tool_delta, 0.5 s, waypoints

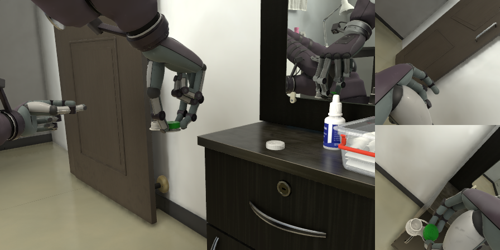R -30 123 584, -1 100 3, 71 -2 71, 22, tips 16 24 139, 24 62 141, 6 59 139, -9 37 57, -23 35 52. L -277 123 821, 83 0 55, 55 0 -83, 47, tips 15 2 139, 15 -85 141, 7 -35 80, -9 -32 70, -22 -32 62. Camera 789, -1 21 98, 100 4 0

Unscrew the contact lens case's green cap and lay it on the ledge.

R475547478498499545486t502516496i497487496m500496499r500500500l500500500 L500500500500500500501t500500500i500500500m500500499r500500500l500500499
